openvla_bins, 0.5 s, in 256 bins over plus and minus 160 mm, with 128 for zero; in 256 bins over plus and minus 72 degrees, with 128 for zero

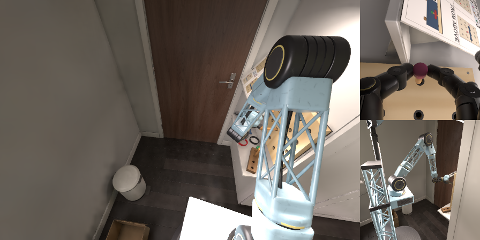R 518 -60 856, 76 -47 46, 1 -69 -72, 16, tips 0 -21 175, 30 95 176, 0 19 177, -30 94 176. Base. Camera 939, 0 -69 -73

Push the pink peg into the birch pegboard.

137 125 127 126 128 125 3 128 128 128 128 128 128 128 128 128 128 128 128 128 128 128
